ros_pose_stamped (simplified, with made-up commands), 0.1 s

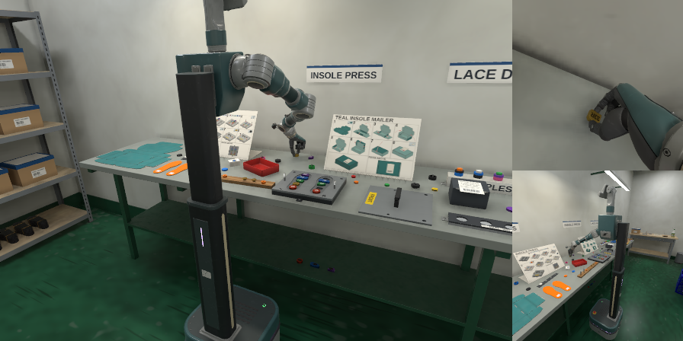R 677 -56 29, 0 0 -100, 96 -30 0, 7, tips 15 31 124, 15 63 125, 7 43 68, -9 40 61, -21 40 55. Base. Camera -964 -734 603, 81 47 -35, 49 -87 -4
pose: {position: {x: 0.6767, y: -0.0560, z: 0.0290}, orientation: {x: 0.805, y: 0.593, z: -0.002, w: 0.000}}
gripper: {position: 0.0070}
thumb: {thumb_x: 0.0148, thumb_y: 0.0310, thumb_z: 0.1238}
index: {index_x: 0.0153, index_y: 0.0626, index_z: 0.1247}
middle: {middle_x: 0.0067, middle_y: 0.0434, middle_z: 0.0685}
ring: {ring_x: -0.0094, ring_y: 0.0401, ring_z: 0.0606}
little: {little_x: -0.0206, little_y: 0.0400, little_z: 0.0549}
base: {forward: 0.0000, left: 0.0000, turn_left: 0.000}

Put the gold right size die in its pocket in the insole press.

pose: {position: {x: 0.6663, y: -0.0612, z: 0.0720}, orientation: {x: 0.762, y: 0.648, z: -0.002, w: 0.000}}
gripper: {position: 0.0000}
thumb: {thumb_x: 0.0161, thumb_y: 0.0466, thumb_z: 0.1189}
index: {index_x: 0.0173, index_y: 0.0478, index_z: 0.1198}
middle: {middle_x: 0.0067, middle_y: 0.0433, middle_z: 0.0665}
ring: {ring_x: -0.0104, ring_y: 0.0402, ring_z: 0.0580}
little: {little_x: -0.0206, little_y: 0.0399, little_z: 0.0531}
